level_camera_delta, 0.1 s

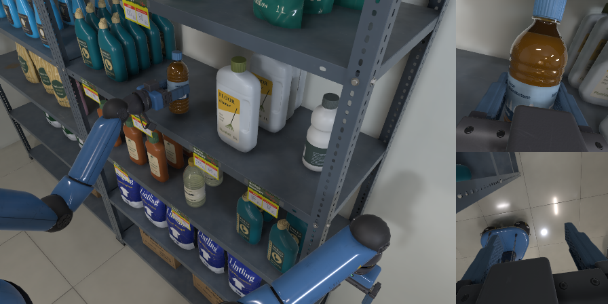R 279 800 412, 0 100 0, 75 0 -66, 94. L -156 589 983, 71 5 71, 71 -8 -70, 67. Camera 1944, 0 66 75, 100 0 0

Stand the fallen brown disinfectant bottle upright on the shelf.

R500500500500500500500 L487501483515502495490
